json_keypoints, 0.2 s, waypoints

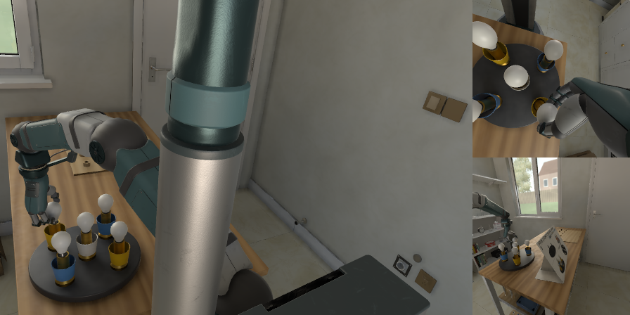R 675 183 160, 47 -37 -80, -64 48 -60, 38, tips 14 18 124, 22 72 125, 4 72 125. Base. Camera -235 280 796, 71 -55 -44, -55 -82 14
{"arm": {"points": [618.1, 227.0, 256.4, 693.2, 168.7, 177.6, 656.0, 196.9, 142.7], "thumb": [14.1, 18.4, 124.2], "index": [21.5, 72.0, 125.2], "middle": [3.9, 71.6, 124.7]}, "base": [0.0, 0.0, 0.000]}

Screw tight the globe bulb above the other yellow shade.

{"arm": {"points": [676.5, 257.0, 254.0, 676.5, 166.7, 171.9, 676.3, 201.8, 145.2], "thumb": [16.3, 31.8, 122.2], "index": [21.0, 62.5, 123.3], "middle": [4.1, 68.4, 124.0]}}
